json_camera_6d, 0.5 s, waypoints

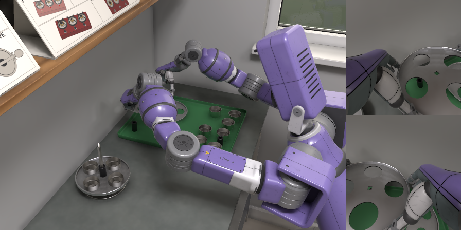R -49 -102 1542, -19 93 30, -79 -33 52, 73, tips 15 -12 123, 16 107 123, 6 44 74, -10 40 66. L -135 -23 1429, 16 61 78, 90 23 -37, 74, tips 15 14 122, 15 -107 123, 6 -44 74, -10 -40 66. Base. Camera 952, 0 -82 -57
{"right": {"position": [-0.049, -0.102, 1.542], "rotation": [-0.584, 0.140, -0.800, -0.789, -0.333, 0.517], "gripper": 0.073, "thumb": [0.015, -0.012, 0.123], "index": [0.016, 0.107, 0.123], "middle": [0.006, 0.044, 0.074], "ring": [-0.010, 0.040, 0.066]}, "left": {"position": [-0.135, -0.023, 1.429], "rotation": [0.404, -0.759, 0.510, 0.901, 0.233, -0.367], "gripper": 0.074, "thumb": [0.015, 0.014, 0.122], "index": [0.015, -0.107, 0.123], "middle": [0.006, -0.044, 0.074], "ring": [-0.010, -0.040, 0.066]}, "base": [0.000, 0.000, 0.000]}

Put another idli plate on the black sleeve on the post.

{"right": {"position": [-0.099, -0.078, 1.419], "rotation": [-0.618, 0.113, -0.778, -0.756, -0.358, 0.548], "gripper": 0.058, "thumb": [0.021, -0.009, 0.123], "index": [0.020, 0.094, 0.127], "middle": [0.006, 0.044, 0.074], "ring": [-0.010, 0.041, 0.065]}, "left": {"position": [-0.185, -0.009, 1.320], "rotation": [0.474, -0.742, 0.474, 0.860, 0.276, -0.428], "gripper": 0.059, "thumb": [0.022, 0.003, 0.126], "index": [0.020, -0.096, 0.127], "middle": [0.006, -0.044, 0.074], "ring": [-0.010, -0.040, 0.066]}, "base": [0.000, 0.000, 0.000]}
